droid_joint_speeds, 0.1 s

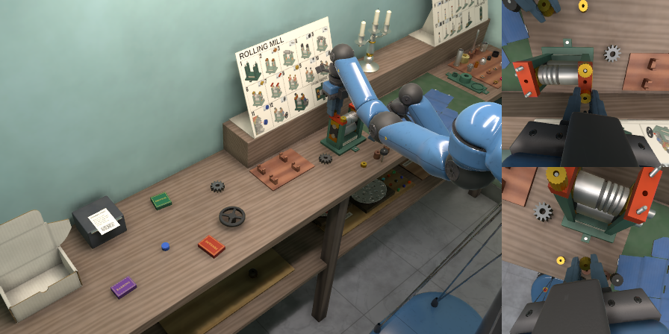R joints -16 17 117 0 -111 -14, 547 -79 99, 39 11 -91, 48 -87 10, 21. L joints -21 62 48 0 -110 -170, 687 -13 154, 0 0 -100, 18 98 0, 19. Torso joints 627. Base. Camera -272 1177 1224, 57 -48 -67, -64 -77 1

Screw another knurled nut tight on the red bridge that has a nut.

[0.00, 0.00, 0.00, 0.00, 0.00, 0.00, 1.00, 0.00, -0.01, 0.01, 0.00, -0.01, 0.00, 0.67, 0.000, 0.000, 0.000, 0.00]
